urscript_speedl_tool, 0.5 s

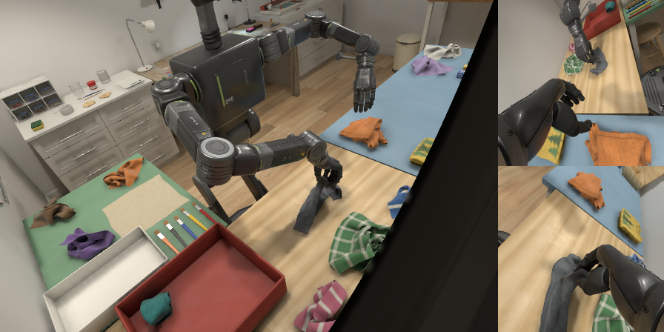R 139 741 745, -14 98 -11, 77 18 61, 3, tips 15 41 122, 21 59 125, 4 59 125, -13 54 122, -28 57 109. L 330 616 1014, -3 100 -8, 32 8 95, 44, tips 15 -17 124, 21 -76 126, 4 -77 125, -13 -77 122, -28 -79 109. Base. Camera 1619, -11 64 76, 99 17 0

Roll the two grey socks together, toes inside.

speedl(in_tool([-0.006, 0.020, 0.036, 0.54, 0.05, 0.16]), a=5) # right
rq_move(255) # right
set_thumb([0.000, 0.000, 0.000]) # right
set_index([0.000, 0.000, 0.000]) # right
set_middle([0.000, 0.000, 0.000]) # right
set_ring([0.000, 0.000, 0.000]) # right
set_little([0.000, 0.000, 0.000]) # right
speedl(in_tool([-0.001, 0.000, 0.000, 0.00, 0.00, 0.00]), a=5) # left
rq_move(137) # left
set_thumb([0.000, 0.000, 0.000]) # left
set_index([0.000, 0.000, 0.000]) # left
set_middle([0.000, 0.000, 0.000]) # left
set_ring([0.000, 0.000, 0.000]) # left
set_little([0.000, 0.000, 0.000]) # left
set_base([0.000, 0.000, 0.000])
